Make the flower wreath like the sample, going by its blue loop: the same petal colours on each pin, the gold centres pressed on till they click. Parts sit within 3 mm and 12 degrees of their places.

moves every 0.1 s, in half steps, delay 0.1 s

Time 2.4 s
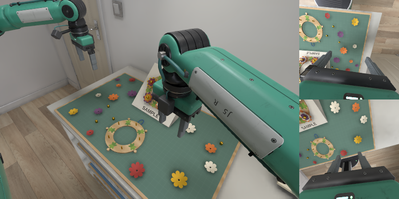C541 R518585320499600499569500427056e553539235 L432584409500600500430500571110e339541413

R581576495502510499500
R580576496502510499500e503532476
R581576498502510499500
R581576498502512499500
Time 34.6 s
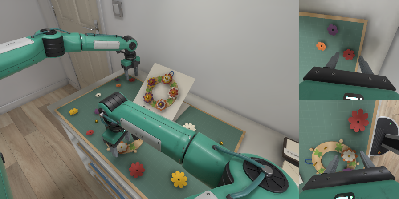C541 R474633336500600500453500412070e543569274 L473634462499600500570501572064e394561414

R547484434500532500500
R550494432500534500500e532492415
R545504438498530501500e525496423
R539510447498526501500
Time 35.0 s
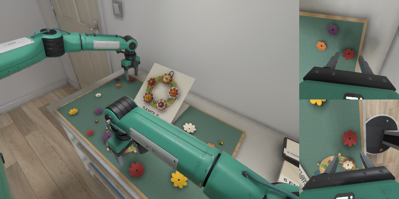C541 R483629324500600500436500423070e550567259 L473634462499600500570501572064e394561414

R528516459500518500500
R514520478500510500500
R504518492
R501508497
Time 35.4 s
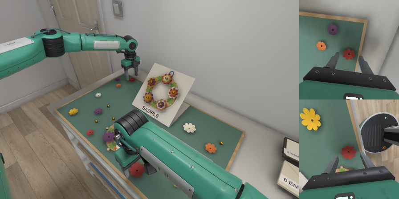C541 R490633316499600500426500433070e552568247 L473634462499600500570501572064e394561414

hold
hold
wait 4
R498498501
hold
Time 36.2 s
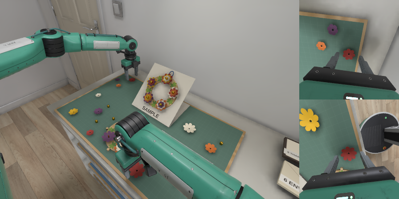C541 R490634316499600500426499433070e552569247 L473634462499600500570501572064e394561414

hold
hold
R501512497500500500497
R502522499
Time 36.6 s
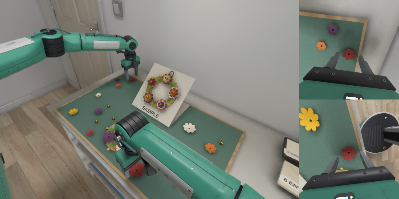C541 R490634316499600500426500433070e552569247 L473634462499600500570501572064e394561414

R500524500501500497500
R499518498
R499508498
hold
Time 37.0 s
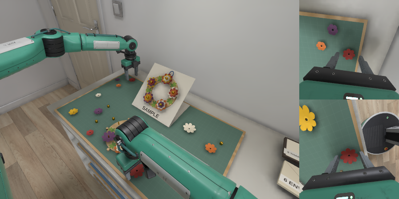C541 R490639316501600500426500433067e552571248 L473634462499600500570501572064e394561414

hold
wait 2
R499500498500498500490
hold
hold
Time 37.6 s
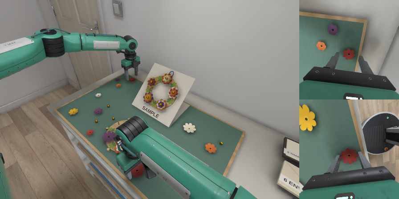C541 R490639316501600500426500432058e552571248 L473634462499600500570501572064e394561414

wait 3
R498476501
R498454508
R496444537500496500500
R493452568500494500500
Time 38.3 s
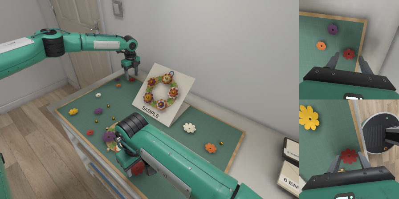C541 R490633318501600500427500432058e552568251 L473634462499600500570501572064e394561414

R491470593500492500500e479478582
R491488603500492500500e472490587
R490496606500492500500
R489500604502492499500
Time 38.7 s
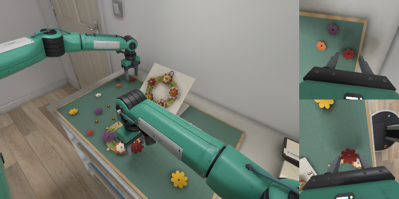C541 R488627335500600499430500428058e548565264 L473634462499600500570501572064e394561414

R490500602502492499500
R492500598503492501500
R493502585503494501500
R495506567502496499500
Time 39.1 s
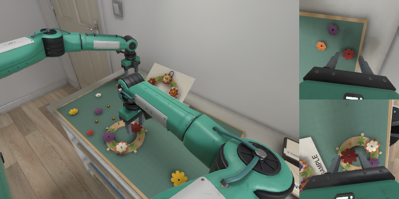C541 R486628360499600500435499424058e538566284 L473634462499600500570501572064e394561414

R497512541
R498514518
R501510504
hold
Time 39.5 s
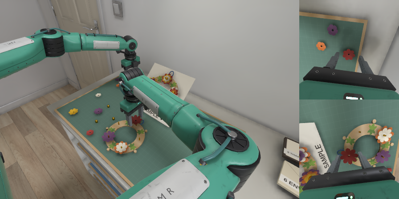C541 R485630368500600500436500423058e534567289 L473634462499600500570501572064e394561414

hold
R501498497500498500500
hold
hold
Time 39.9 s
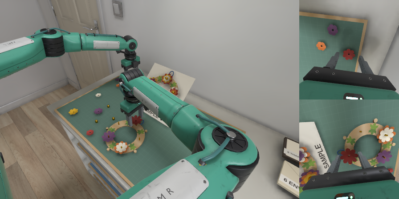C541 R485630368500600500436500423058e534567289 L473634462499600500570501572064e394561414

hold
hold
hold
R499498496
hold
hold
R501498497
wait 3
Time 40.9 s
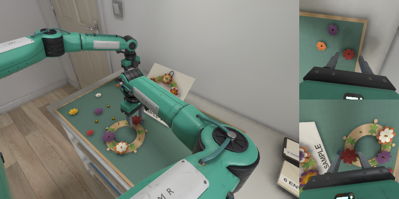C541 R485630368500600500437500423058e534567289 L473634462499600500570501572064e394561414

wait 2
R498502497501502502500
R498508497
R499516496
R501524497
R501524497
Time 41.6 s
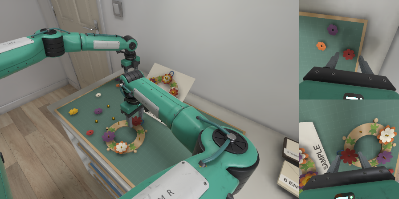C541 R485632368499600500436500423058e534568288 L473634462499600500570501572064e394561414

R501520497
R499510498
hold
hold
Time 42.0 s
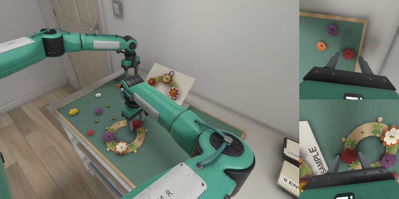C541 R485637368499600500436500423058e534571288 L473634462499600500570501572064e394561414

hold
hold
R501498497500500500513
hold
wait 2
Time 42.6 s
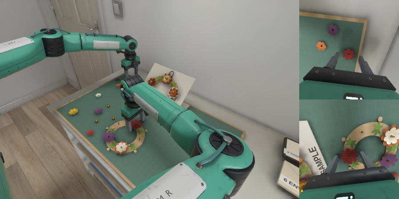C541 R485637368499600500436499423071e534571288 L473634462499600500570501572064e394561414

R504486495
R513466491501498502500
R536458485501494502500
R571464476500492500500
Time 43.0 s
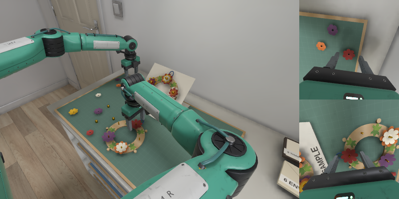C541 R486634367499600500436499423071e535569287 L473634462499600500570501572064e394561414

R594478467499488498500
R603490463500486500500
R603496463500484500500
R603498463500484500500
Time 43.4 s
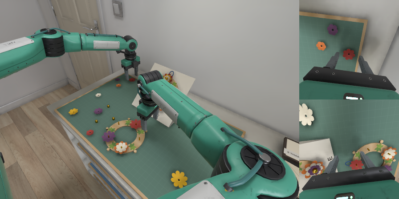C541 R507629361499600500444499417071e544565273 L473634462499600500570501572064e394561414

R606498467499484498500
R607498473499486498500
R604498489500486500500
R600498512500486500500
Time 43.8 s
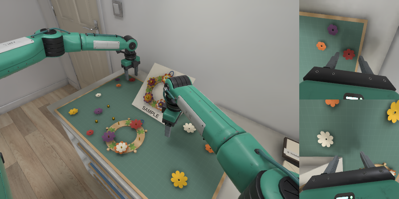C541 R526629355499600500453499412071e548564264 L473634462499600500570501572064e394561414

R582502531501488497500
R557508544501490497500
R532516539
R513522523500496500500
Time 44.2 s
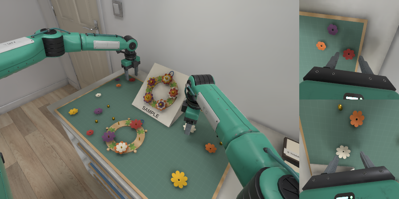C541 R544630361499600500461499408071e547565267 L473634462499600500570501572064e394561414

R503518508
R500508500
hold
R499498498
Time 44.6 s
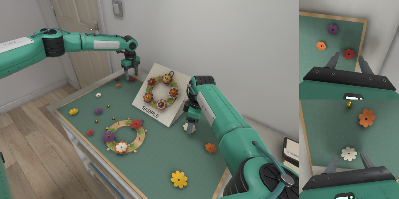C541 R546634364499600500463499407071e545567271 L473634462499600500570501572064e394561414

hold
hold
hold
R499510498502500499496
R497522499
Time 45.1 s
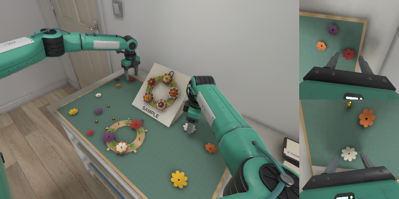C541 R546634364499600500463499407071e545567271 L473634462499600500570501572064e394561414

R497524499
R497518499
hold
hold
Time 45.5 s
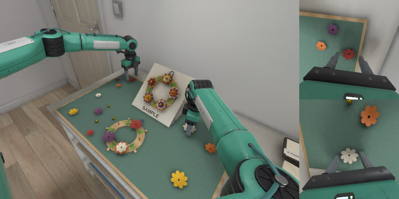C541 R546638364499600500463500407067e544569271 L473634462499600500570501572064e394561414

hold
hold
hold
R499498498500500500490
hold
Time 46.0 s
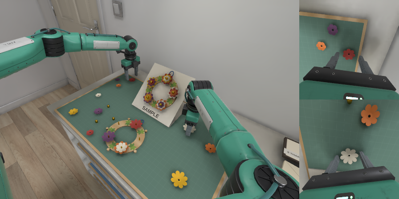C541 R546639364499600500463500407059e544569271 L473634462499600500570501572064e394561414

hold
hold
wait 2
R498478497
R492456496500496500500
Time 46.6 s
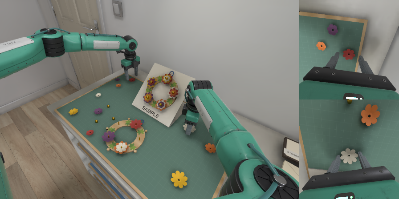C541 R546638364499600500463500407057e544569271 L473634462499600500570501572064e394561414

R469444490500490500500
R440450480500484500500
R419466473500480500500
R406486470500476500500
